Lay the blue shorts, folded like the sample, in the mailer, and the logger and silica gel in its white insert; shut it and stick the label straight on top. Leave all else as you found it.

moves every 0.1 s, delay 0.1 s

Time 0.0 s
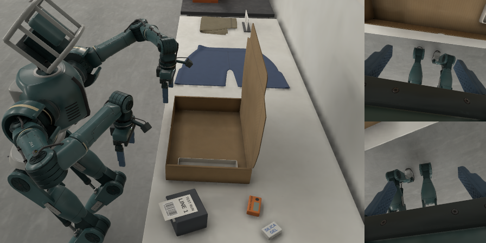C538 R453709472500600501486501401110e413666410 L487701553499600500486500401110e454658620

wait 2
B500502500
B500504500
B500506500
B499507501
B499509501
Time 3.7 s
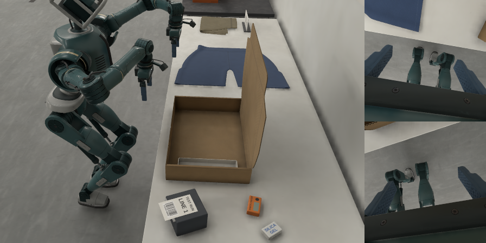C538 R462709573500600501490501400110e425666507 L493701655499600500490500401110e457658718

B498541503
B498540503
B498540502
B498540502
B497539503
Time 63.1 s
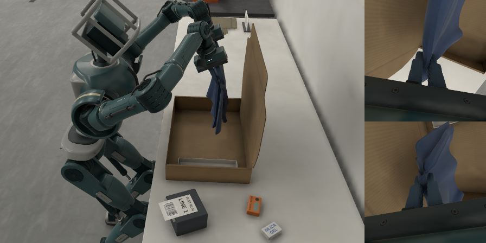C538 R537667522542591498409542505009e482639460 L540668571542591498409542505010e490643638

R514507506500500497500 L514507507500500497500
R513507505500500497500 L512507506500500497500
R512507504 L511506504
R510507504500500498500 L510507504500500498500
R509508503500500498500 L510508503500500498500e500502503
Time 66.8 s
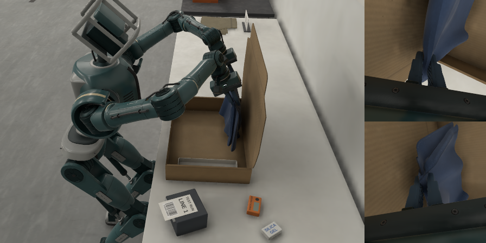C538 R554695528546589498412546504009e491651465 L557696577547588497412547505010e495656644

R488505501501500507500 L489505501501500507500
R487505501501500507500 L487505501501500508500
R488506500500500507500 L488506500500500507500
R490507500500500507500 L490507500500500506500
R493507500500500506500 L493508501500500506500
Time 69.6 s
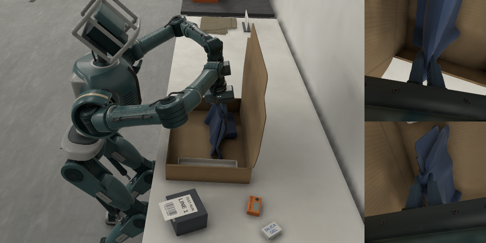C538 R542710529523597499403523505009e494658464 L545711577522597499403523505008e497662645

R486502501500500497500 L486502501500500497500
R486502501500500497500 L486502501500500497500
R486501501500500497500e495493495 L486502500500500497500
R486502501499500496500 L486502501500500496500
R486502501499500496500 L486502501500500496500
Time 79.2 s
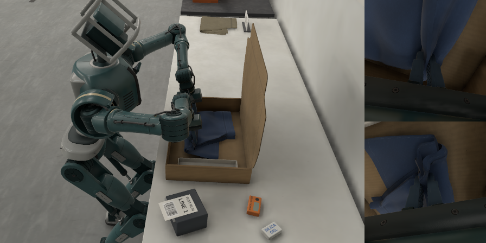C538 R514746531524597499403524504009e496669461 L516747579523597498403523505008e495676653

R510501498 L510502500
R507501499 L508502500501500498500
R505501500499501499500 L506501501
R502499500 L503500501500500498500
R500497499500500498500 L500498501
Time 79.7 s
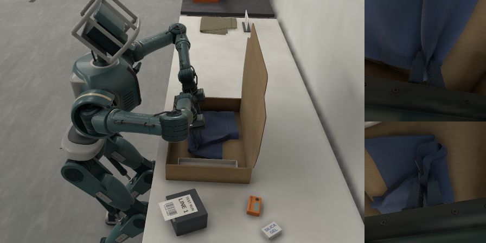C538 R517746530525597499403525505009e496669461 L520747579525597499403525505008e495675652

R498495499 L498496501
R496494500 L497495501
R495495500499500499500 L495495501500500498500
R494497500 L494496500
R494498501 L494498500
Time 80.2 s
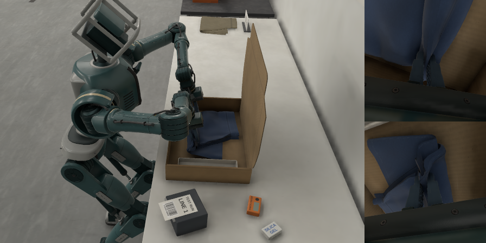C538 R515744530527596499404527505009e496667460 L518744579527596498404527505008e494674653

R494499501 L494500500
R493500500500500499500 L493500501500500499500
R492501500 L492500501
R491501500e500497503 L492501500
R491501501e500496502 L492501500
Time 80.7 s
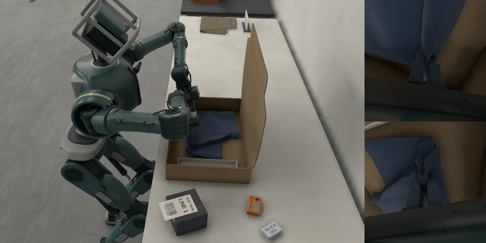C538 R511744530528596499404528505009e496667460 L514744579528596498404528505007e494674653

R493500501 L492501500500500499500
R493500500500500499500 L493500500
R494500500 L494500501
R495501500 L495500501
L497501500
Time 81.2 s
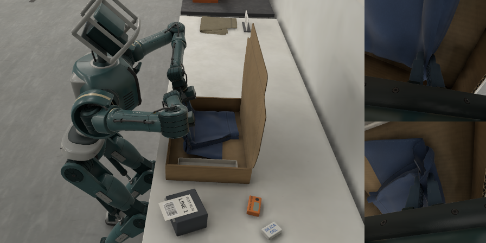C538 R508744530529596498405530505009e496666461 L510744579529596498405529505007e493675654

hold
hold
hold
R500500501500500500506 L500500500500500500509
R500500500500500500510 L500500500500500500510
R500500500500500501507
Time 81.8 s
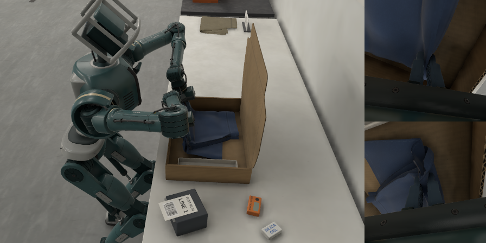C538 R507744531529596498405529505010e496666461 L509744579529596498404529505009e493675654

R500500500500500501510 L500499500500500501511
R499499500
R499499500500500501521 L499499500500500501513
R499499500 L499499500
R499499500500500501510 L499499500500500501509
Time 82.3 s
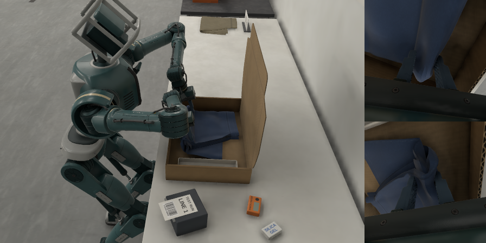C538 R507743531528596498404528505036e496666461 L509744579528596498404528505037e493675654

R499499500500500502500 L499499500
R499498500501500502504 L499498500500500502503
R499496500 L499495500
R498493500500500502500 L498492500500500502503
R497489501 L497489501500500502500
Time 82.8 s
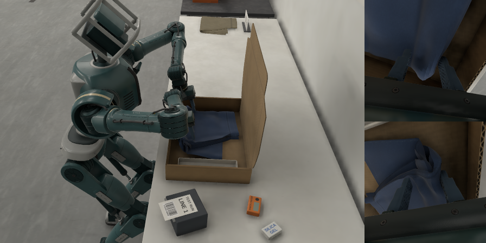C538 R506742531526597499403526505050e495665460 L509743579525597498403525505049e493674654

R497485501500500502505 L497486501500500502503e497489499
R498483500500500503500 L497484500500500503500
R499483499500500503503 L499483499500500503503
R500483500500500502500 L501483500501500502500
R502481500500500502503 L501482500501500502503
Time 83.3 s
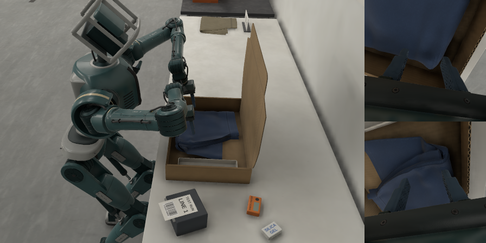C538 R505734531521598499402521505058e494662459 L507735579521598498402521505058e492669655

R504480500500500502500 L503479500500500502500
R505478500500500502503 L505478500500500502503
R506477500500500502500 L506477500500500502500
R507476499500500502503 L507477499500500502503
R508476499e495489500 L508477499500500502500
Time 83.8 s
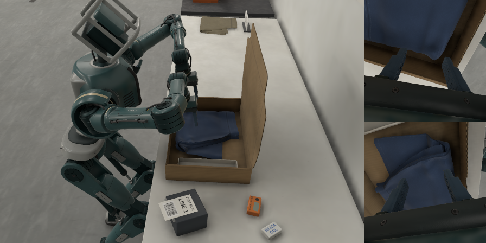C538 R507723531517598499402517504064e491657458 L509723579517598499402517505064e490664654

R509478500500501502500e496490501 L508478500
R508480500e497492501 L508479500500500501500
R507482500500500501503 L508481500500500501503
R506484499 L507485500500500501500
R505488500500500501500 L505488500
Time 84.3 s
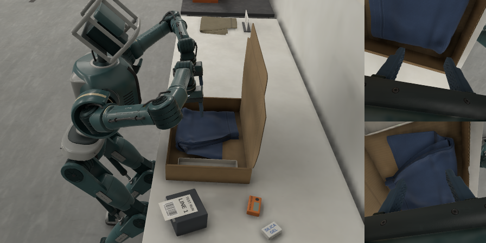C538 R511711530515599499401515505070e489653458 L514711579515599499401515505070e490660653

R503494500
R501498500 L501498500
L500500500
hold
R501501498500499500504
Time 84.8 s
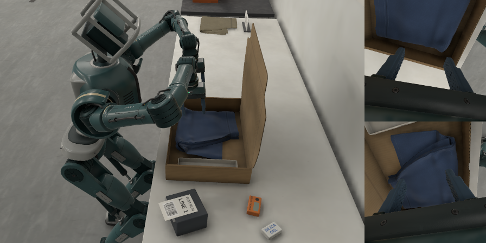C538 R513707530514599499401514505070e489652458 L515708579514599499401514505070e490659653

R502501490498494501500
R504501479497488502505
R506500471496485502500
R507500465496485502504
R508500461496485502500
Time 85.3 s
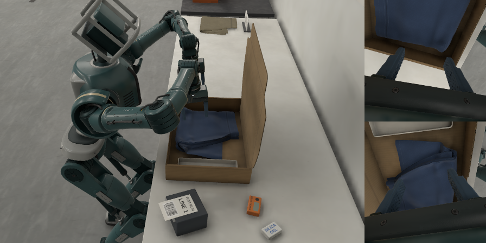C538 R514708522512599497401512489076e487654452 L515708579514599499401514505070e490659653

R510501457496485502503
R512501455496485502500e482508475
R512500455495486502503
R512500456495486502500
R513501458496485502504
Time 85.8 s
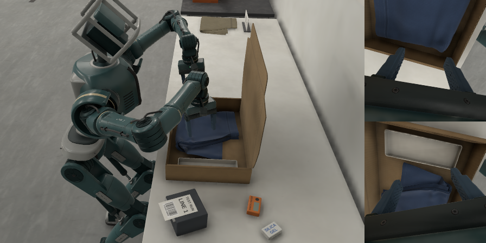C538 R520708499510599493408506461086e478660438 L515708579514599499401514505070e490659653

R514501461496485503500
R514501465496486502500
R515503469496487500500
R516504471497488499503
R518507473498489499500
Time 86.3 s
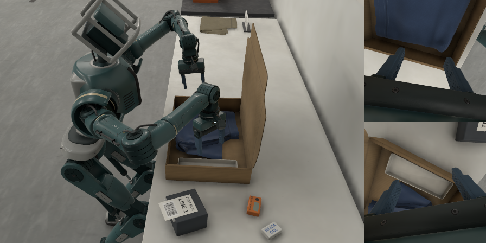C538 R528709479509599489422500438090e472664431 L515708579514599499401514505070e490659653

R519510473499490498500
R520513473499490498500
R521514473499490498504e496505496
R521516474498490498500
R521517475498489498500
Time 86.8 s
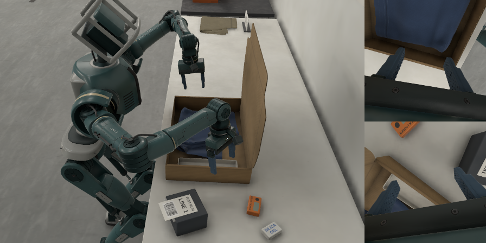C538 R539715464514598490436501423097e469669428 L515708579514599499401514505070e490659653

R521518477499489498500
R520518478499490498504
R519517480498490498500
R518517482498489498500
R517516484499489498500
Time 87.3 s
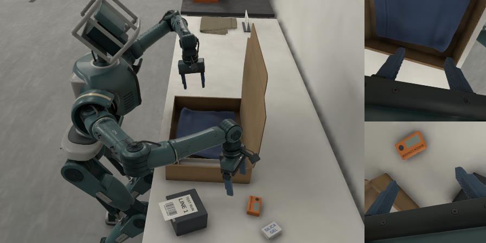C538 R550724451520598491453501412101e470673428 L515708579514599499401514505070e490659653

R516515486499490498504
R513512490498490498500
R511509493498490499500
R506506496499494499500
R502502499
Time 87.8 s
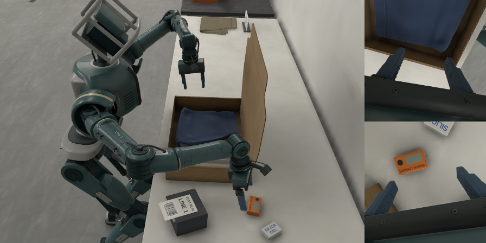C538 R558732444524597493471500404105e473677429 L515708579514599499401514505070e490659653

hold
hold
hold
R502504501
R505508502500500500497
R508511503
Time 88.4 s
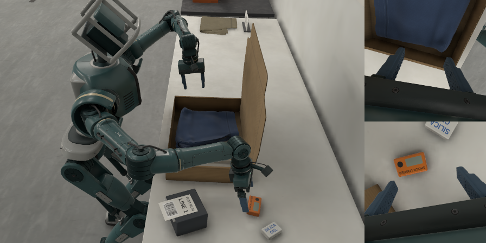C538 R559733444525597493473500404105e473677429 L515708579514599499401514505070e490659653

R510513504
R510514505
R509515505
R508514504
R507513503
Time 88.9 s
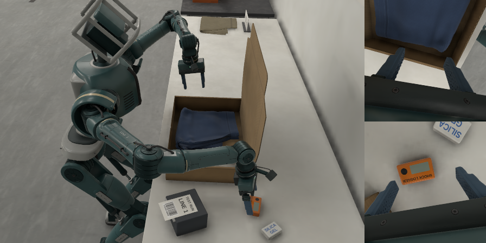C538 R564740446525597493473500404102e478680433 L515708579514599499401514505070e490659653

R505512502
R504511503500500500497
R503511503
R503511502
R502510502
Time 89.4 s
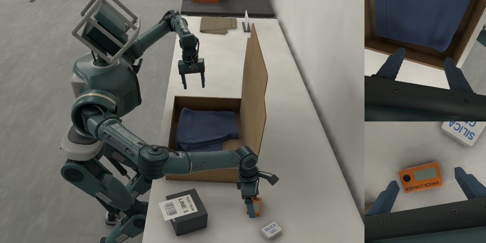C538 R567747448525597493473500404099e481683436 L515708579514599499401514505070e490659653

R502509502
R502507502
R501505501
hold
R500501500
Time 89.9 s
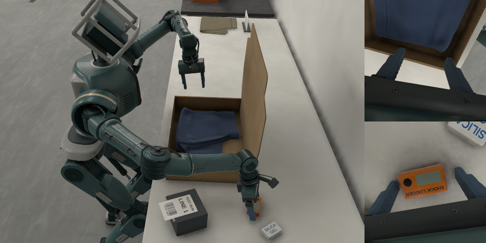C538 R568751449525597493473500404099e482685437 L515708579514599499401514505070e490659653

hold
hold
R500500500500500500496
hold
R500500500500500500496
R500500500500500500496
